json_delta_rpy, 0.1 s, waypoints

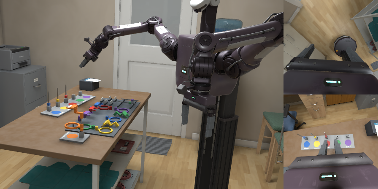R 385 -749 270, 41 -50 -77, -77 -64 1, 22. L 423 375 272, 0 0 -100, 0 -100 0, 110. Base. Camera 1118 1087 661, -53 -80 -28, -84 53 5

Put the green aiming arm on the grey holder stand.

{"right": {"position": {"x": -30.2, "y": 14.4, "z": 0.1}, "rotation": {"roll": 3.0, "pitch": 2.4, "yaw": 0.7}}, "left": {"position": {"x": 0.3, "y": 0.0, "z": 0.0}}, "base": {"forward": 0.1, "left": 0.1, "turn_left": 0.0}}
